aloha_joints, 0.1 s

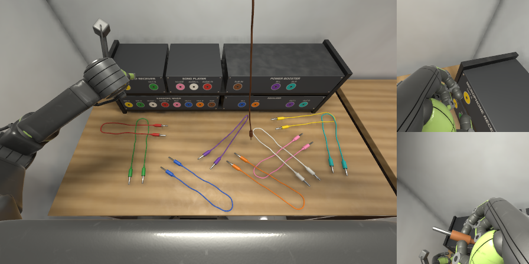R joints 105 52 -62 115 -88 56 -79, 437 -43 591, -1 91 -41, 100 -2 -6, 0, tips 18 35 106, 19 56 107, 6 45 62, -10 44 55, -22 42 50. L joints 50 44 -50 124 -164 109 -33, 529 240 272, 71 -24 -66, -17 -97 17, 14, tips 17 -26 106, 18 -67 108, 6 -43 75, -10 -40 66, -21 -39 60. Torso joints 447. Base. Head 0 58. Camera 91 0 641, 52 0 -85, 0 -100 0
[0.880, 0.765, -0.880, 2.158, -2.858, 1.900, -0.583, 0.15, 0.017, -0.026, 0.106, 0.018, -0.067, 0.108, 0.006, -0.043, 0.075, -0.010, -0.040, 0.066, -0.021, -0.039, 0.060, 1.826, 0.899, -1.085, 2.001, -1.536, 0.973, -1.374, 0.00, 0.018, 0.035, 0.106, 0.019, 0.056, 0.107, 0.006, 0.045, 0.062, -0.010, 0.044, 0.055, -0.022, 0.042, 0.050, 0.447, 0.000, 0.000, 0.000, 0.002, 1.017]

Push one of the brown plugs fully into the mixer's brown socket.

[0.882, 0.766, -0.879, 2.160, -2.856, 1.901, -0.584, 0.15, 0.017, -0.026, 0.106, 0.017, -0.067, 0.108, 0.006, -0.043, 0.075, -0.009, -0.040, 0.066, -0.021, -0.039, 0.060, 1.782, 0.774, -1.104, 2.020, -1.618, 0.825, -1.246, 0.00, 0.022, 0.063, 0.085, 0.025, 0.031, 0.086, 0.006, 0.046, 0.062, -0.011, 0.044, 0.055, -0.022, 0.043, 0.050, 0.446, 0.000, 0.000, 0.000, 0.002, 1.017]
